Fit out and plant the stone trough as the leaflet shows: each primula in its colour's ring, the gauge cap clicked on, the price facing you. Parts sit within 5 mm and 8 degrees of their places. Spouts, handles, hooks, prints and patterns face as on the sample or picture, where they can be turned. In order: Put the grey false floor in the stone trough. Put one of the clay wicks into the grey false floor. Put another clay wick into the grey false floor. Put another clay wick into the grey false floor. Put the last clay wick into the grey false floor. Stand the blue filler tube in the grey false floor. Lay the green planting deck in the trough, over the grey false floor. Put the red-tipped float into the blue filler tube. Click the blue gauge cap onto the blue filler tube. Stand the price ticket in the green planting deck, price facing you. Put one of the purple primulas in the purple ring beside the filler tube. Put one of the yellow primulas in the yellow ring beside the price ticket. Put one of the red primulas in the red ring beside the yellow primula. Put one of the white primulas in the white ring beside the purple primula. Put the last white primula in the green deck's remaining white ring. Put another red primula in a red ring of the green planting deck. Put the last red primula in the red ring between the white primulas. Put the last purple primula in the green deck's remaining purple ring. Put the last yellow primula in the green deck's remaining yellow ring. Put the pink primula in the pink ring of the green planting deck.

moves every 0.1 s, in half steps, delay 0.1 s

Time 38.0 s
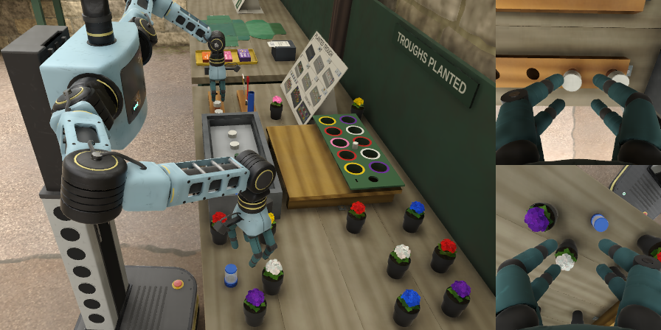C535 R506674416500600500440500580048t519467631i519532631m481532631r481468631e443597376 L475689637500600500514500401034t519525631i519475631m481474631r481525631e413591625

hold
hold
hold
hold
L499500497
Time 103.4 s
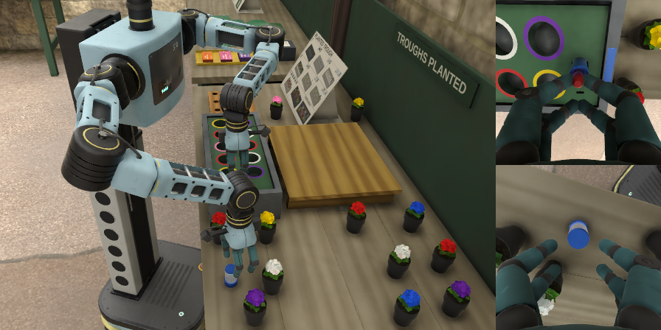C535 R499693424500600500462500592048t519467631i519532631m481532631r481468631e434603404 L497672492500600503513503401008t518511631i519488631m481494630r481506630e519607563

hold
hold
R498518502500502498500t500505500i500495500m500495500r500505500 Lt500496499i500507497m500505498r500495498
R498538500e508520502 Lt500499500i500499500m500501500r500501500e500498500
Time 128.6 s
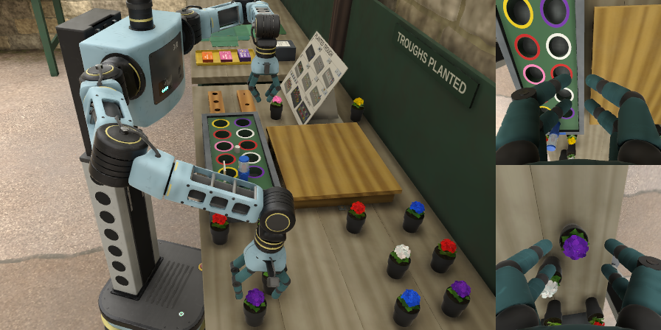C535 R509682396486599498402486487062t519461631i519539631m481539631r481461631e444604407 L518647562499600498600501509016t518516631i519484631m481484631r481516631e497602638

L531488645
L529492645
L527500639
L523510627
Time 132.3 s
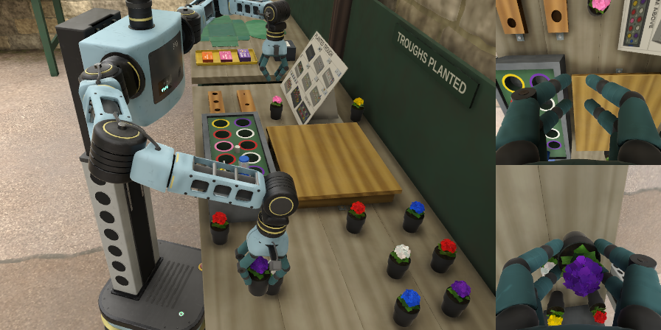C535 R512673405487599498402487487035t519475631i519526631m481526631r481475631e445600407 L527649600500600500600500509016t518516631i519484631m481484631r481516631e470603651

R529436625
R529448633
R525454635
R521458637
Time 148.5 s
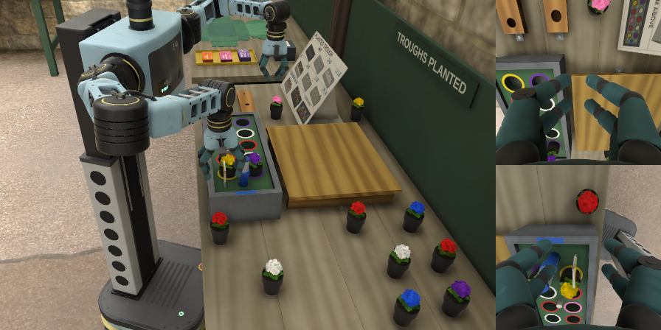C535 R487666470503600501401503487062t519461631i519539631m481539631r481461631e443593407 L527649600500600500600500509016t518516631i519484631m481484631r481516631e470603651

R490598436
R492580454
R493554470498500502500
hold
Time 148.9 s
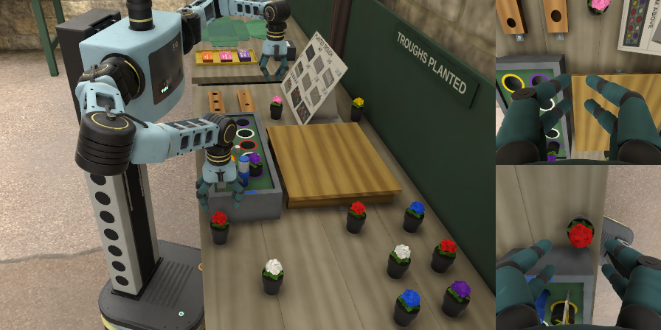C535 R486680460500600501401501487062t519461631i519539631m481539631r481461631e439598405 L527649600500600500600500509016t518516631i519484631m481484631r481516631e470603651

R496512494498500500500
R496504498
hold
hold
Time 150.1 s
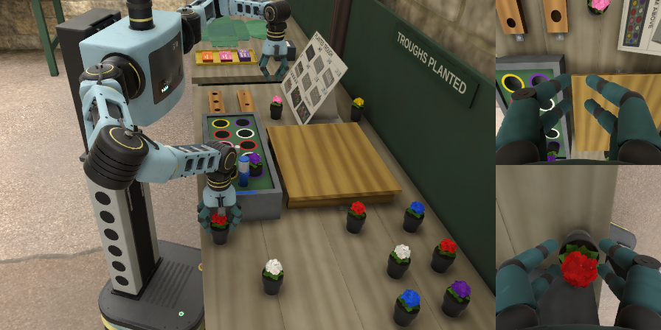C535 R486697459500600500401500487045t519470631i519531632m481531631r481469631e444606407 L527649600500600500600500509016t518516631i519484631m481484631r481516631e470603651

Rt500505500i500494500m500495500r500505500
Rt500505500i500494500m500495500r500505500
R498498500t500505500i500494500m500495500r500505500
R498482500t500502500i500496499m500496499r500503499
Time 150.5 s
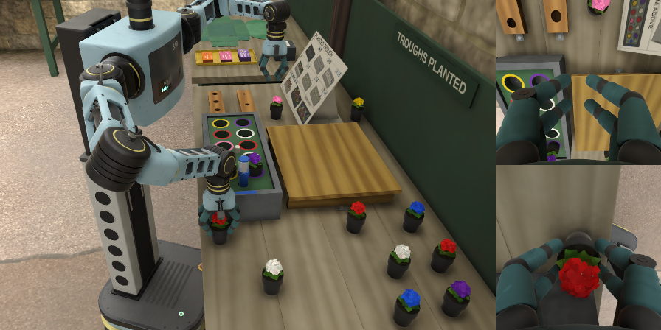C535 R486698459500600500401500487036t519474631i519527632m481528632r481473631e444606407 L527649600500600500600500509016t518516631i519484631m481484631r481516631e470603651

R498460500t500505499i500491498m500491498r500508498
R500426508t500508497i500486495m500486496r500513496
R499396516t500509497i500485495m500486496r500514496
R497374526i500486496e490454500
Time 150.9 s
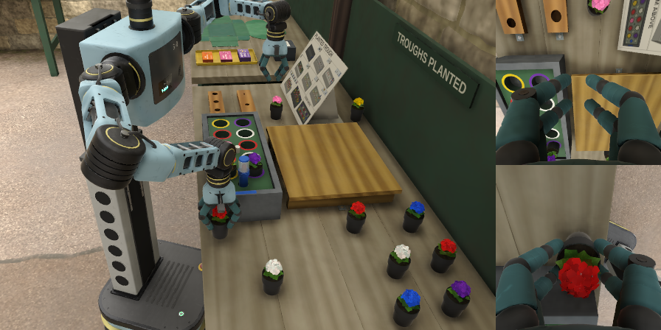C535 R486689460501600500401501487034t519475631i519526631m481526631r481474631e441603406 L527649600500600500600500509016t518516631i519484631m481484631r481516631e470603651

R495362534e496448502 Le502504500
R492358544e506446506
R490362554e518444513
R485372571e537442521
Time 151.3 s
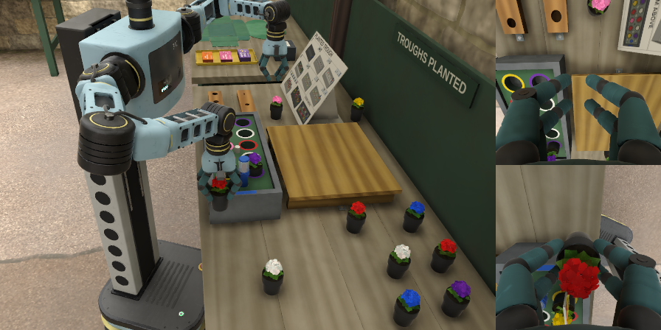C535 R486666466501600500401501487034t519475631i519526631m481526631r481474631e441595406 L527649600500600500600500509016t518516631i519484631m481484631r481516631e471603651

R481388589e559436536
R476418611
R477446629
R485464642
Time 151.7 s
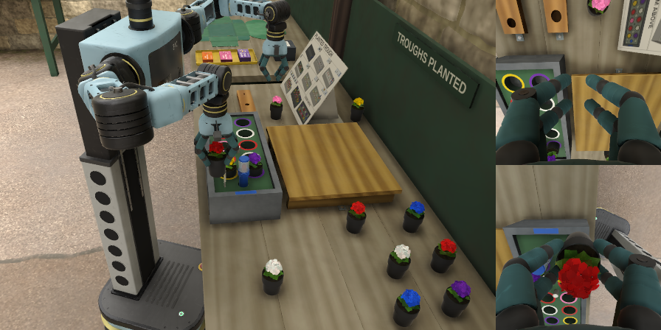C535 R483652483501600499401501487034t519475631i519526631m481526631r481474631e453585413 L527649600500600500600500509016t518516631i519484631m481484631r481516631e471603651

R494474648
R508482650e613464626
R518494647e601476632
R523528631e587498625
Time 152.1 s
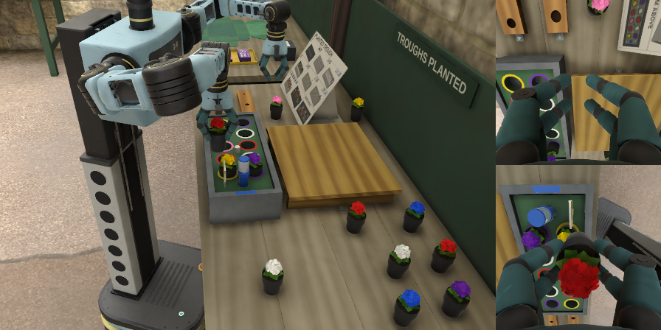C535 R484648506500600499401500487034t519475631i519526631m481526631r481474631e471578432 L527649601500600500600500509016t518516631i519484631m481484631r481516631e471603651

R522568611e574522611
R515602581
R508616554
R503602532
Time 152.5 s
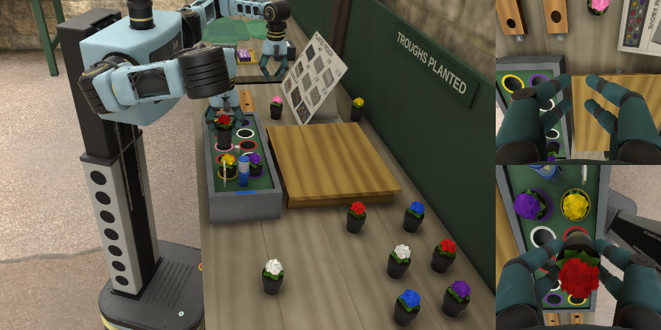C535 R488661521499600499401499487034t519475631i519526631m481526631r481474631e482583448 L527649601500600500600500509016t518516631i519484631m481484631r481516631e471603651

R499578520
R498548510
hold
hold
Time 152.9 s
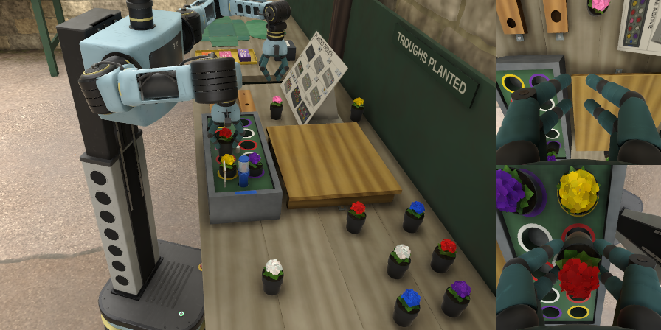C535 R488671523500600500401500487034t519475631i519526631m481526631r481474631e485588452 L527649601500600500600500509016t518516631i519484631m481484631r481516631e471603651

hold
hold
hold
R498508500
R498520500502500498500
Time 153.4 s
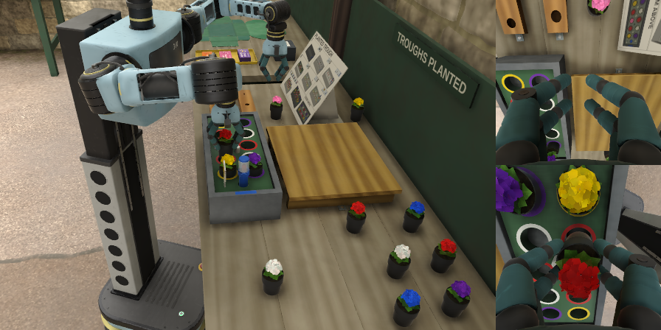C535 R488672524500600500401500487034t519475631i519526631m481526631r481474631e485588452 L527649601500600500600500509016t518516631i519484631m481484631r481516631e471603651

R498536500
R496546498500500498500
R498548498
R496542498
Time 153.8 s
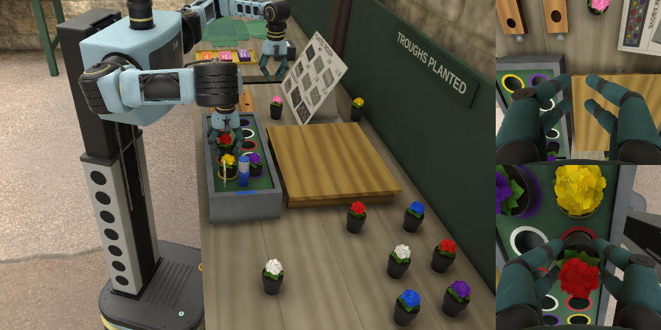C535 R488679524501600500401501487034t519475631i519526631m481526631r481474631e486592454 L527649600500600500600500509016t518516631i519484631m481484631r481516631e471603651

R498528500
hold
hold
hold
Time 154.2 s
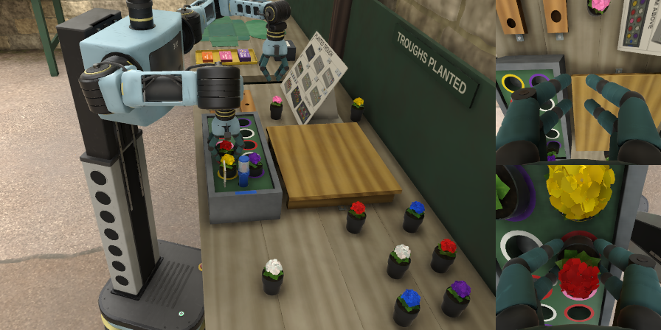C535 R488682524501600500401501487034t519475631i519526631m481526631r481474631e487593455 L527649601500600500600500509016t518516631i519484631m481484631r481516631e471603651

R496500498
hold
Rt499506499i500490498m500490498r500510498
Rt500502499i500497499m500497499r500503499
Rt500499500i500501500m500501500r500499500
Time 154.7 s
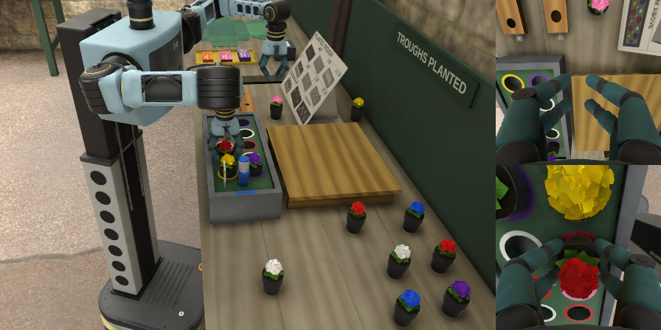C535 R488682524501600500401501487034t519475631i519526631m481526631r481474631e487593455 L527649601500600500600500509016t518516631i519484631m481484631r481516631e471603651

Rt500497500i500503500m500503500r500497500
Rt500495500i500505500m500505500r500495500
Rt500486500i500513500m500513500r500487500
Rt500488500
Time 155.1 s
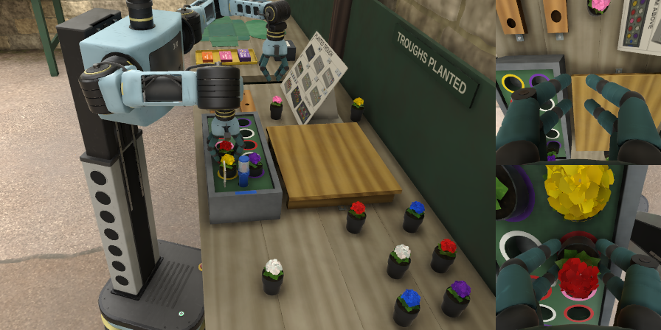C535 R488682524501600500401501487047t519468631i519532631m481532631r481468631e487593455 L527649601500600500600500509016t518516631i519484631m481484631r481516631e471603651

Rt500493500i500508500m500507500r500492500
Ri500503500r500498500
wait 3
R498496498
R498488498
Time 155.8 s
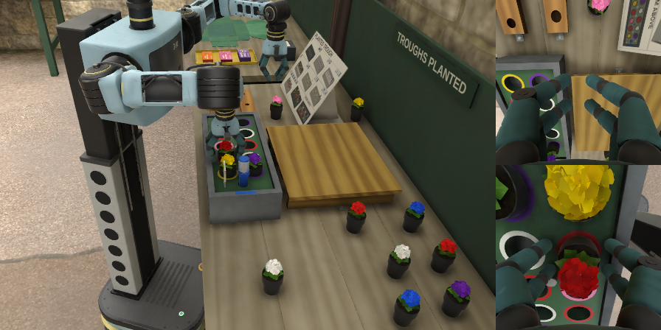C535 R488682524501600500401501487062t519461631i519539631m481539631r481461631e487593455 L527649601500600500600500509016t518516631i519484631m481484631r481516631e471603651

R498476500
R498454500
R498430496
R503408486
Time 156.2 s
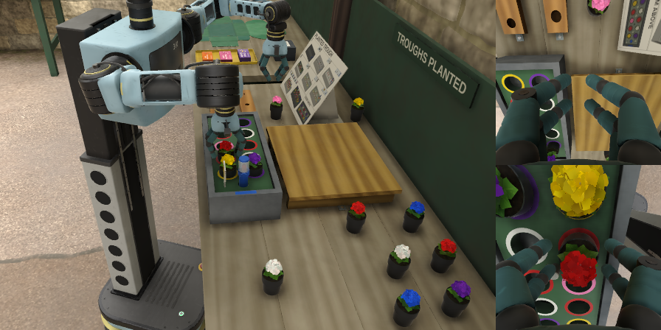C535 R488676524501600500401501487062t519461631i519539631m481539631r481461631e486590453 L527649601500600500600500509016t518516631i519484631m481484631r481516631e471603651

R505396472
R514398444
R521408417
R530428393
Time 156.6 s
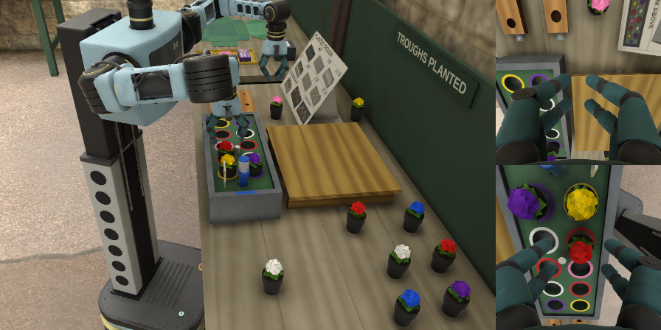C535 R490660517502600500401502487062t519461631i519539631m481539631r481461631e480583443 L527649601500600500600500509016t518516631i519484631m481484631r481516631e471603651

R535450377
R537472369e426498401
R537490365
R537506363
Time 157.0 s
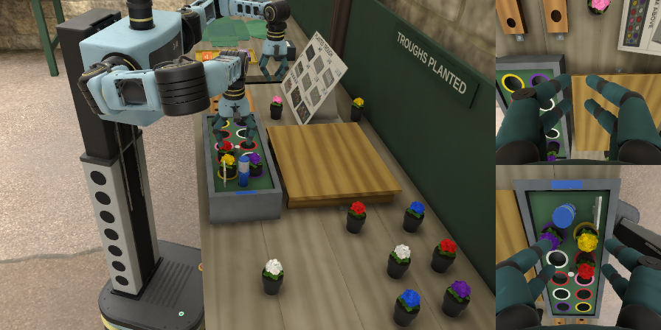C535 R497654497501600501401501487062t519461631i519539631m481539631r481461631e468582427 L527649600500600500600500509016t518516631i519484631m481484631r481516631e471603651

R537518363
R537528363
R537534363
R537538363
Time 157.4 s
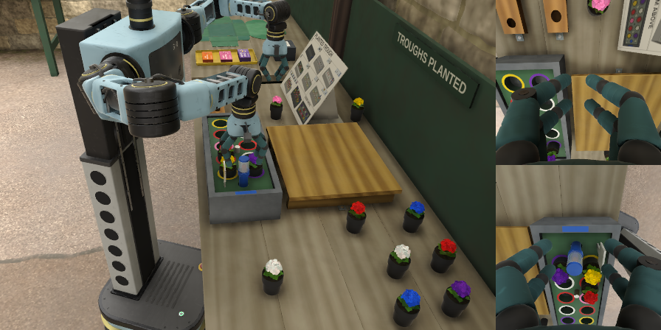C535 R503657476501600501401501487062t519461631i519539631m481539631r481461631e457587415 L527649600500600500600500509016t518516631i519484631m481484631r481516631e470603651

R537540365
R537542365498500502500e457526472
R535542365e463520479
R535546365
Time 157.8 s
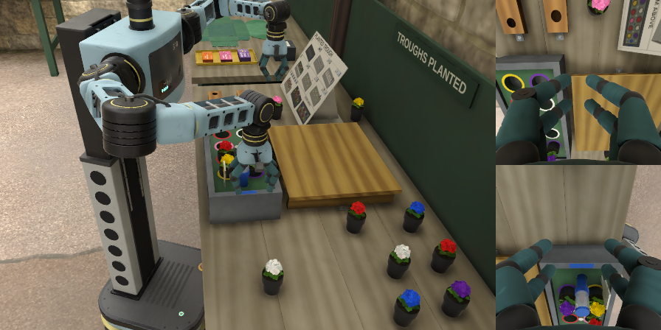C535 R509663455500600501401500487062t519461631i519539631m481539631r481461631e449592410 L527649600500600500600500509016t518516631i519484631m481484631r481516631e470603651

R535548365
R537552367
R535556371
R533562381
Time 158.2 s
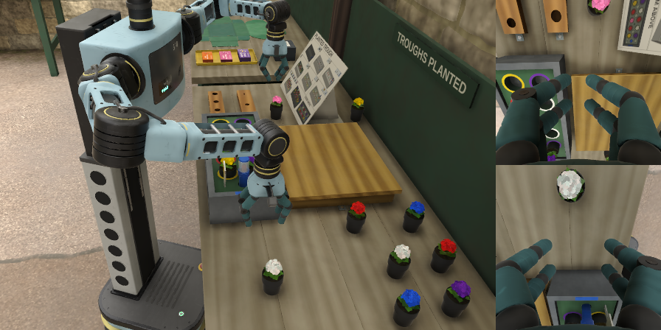C535 R515670436500600501401500487062t519461631i519539631m481539631r481461631e446595408 L527649600500600500600500509016t518516631i519484631m481484631r481516631e470603651

R528566393
R521560419
R512548442
R505530468
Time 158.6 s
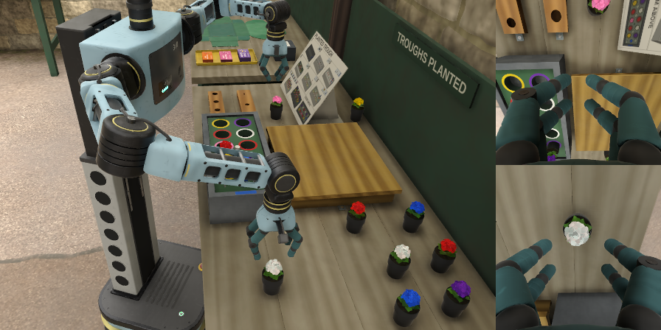C535 R520681420500600501401500487062t519461631i519539631m481539631r481461631e448601408 L527649600500600500600500509016t518516631i519484631m481484631r481516631e470603651

R501516484
hold
hold
hold
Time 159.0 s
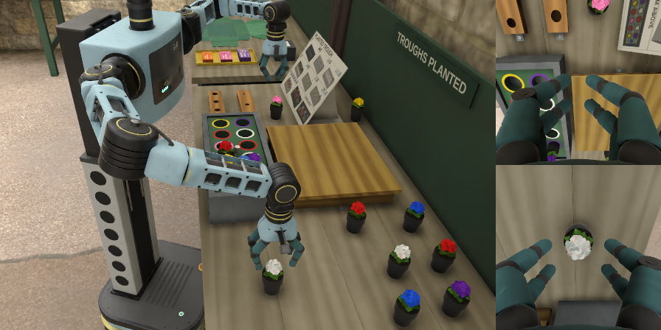C535 R520683418500600500401500487062t519461631i519539631m481539631r481461631e449601409 L527649600500600500600500509016t518516631i519484631m481484631r481516631e470603651

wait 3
R498500502
hold
hold
R498526502t500505500i500495500m500495500r500505500
R498552502
R498572500t500505500i500495500m500495500r500505500
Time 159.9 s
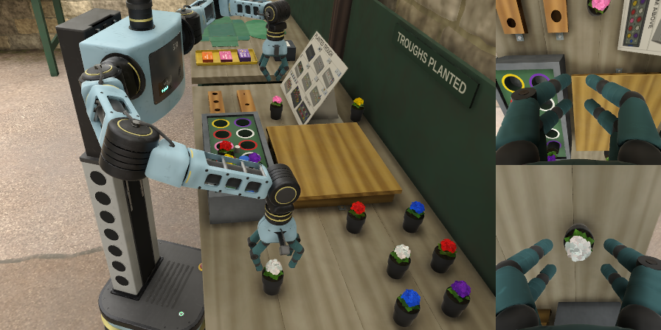C535 R520686418500600500401500487056t519464631i519536631m481536631r481464631e449603409 L527649600500600500600500509016t518516631i519484631m481484631r481516631e470603651

R498576500t500505500i500495500m500495500r500505500e522526511
R498562500t500505500i500495500m500495500r500505500e522520511 Le502496500
R498544500t500505500i500495500m500495500r500505500
R496524500t500505500i500495500m500495500r500505500
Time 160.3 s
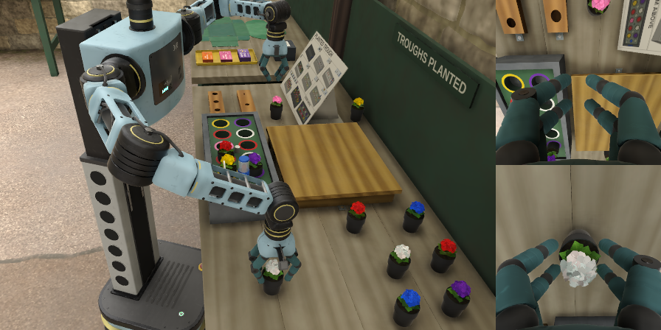C535 R520697418500600500401500487045t519470631i519531631m481531631r481469631e453606411 L527649600500600500600500509016t518516631i519484631m481484631r481516631e470603651

Rt500505500i500495500m500495500r500505500
Rt500505500i500495500m500495500r500505500
R498498500t500499500i500498500m500499500r500505500
R498484500t500502500i500496499m500496499r500504499
